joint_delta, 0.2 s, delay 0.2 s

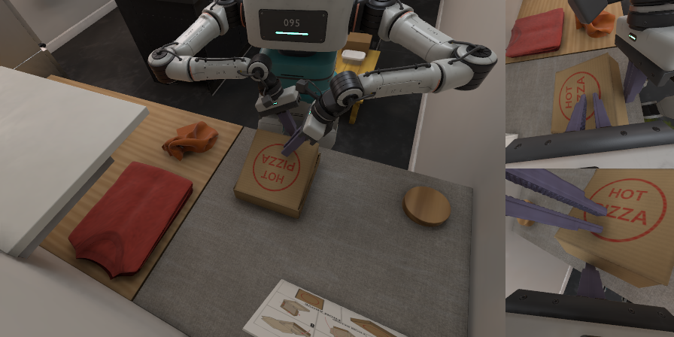R joints 84 25 -89 122 74 -68 95, 352 59 86, 12 43 -90, 10 -90 -42, 0. L joints 88 46 -85 111 99 -64 -31, 447 54 133, 9 -51 -86, -99 4 -13, 16. Torso joints 336. Base. Camera 955 175 770, -53 -26 -81, -29 95 -11

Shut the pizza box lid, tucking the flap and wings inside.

R495495481500441496526501 L500500500500500499500501 B500500500
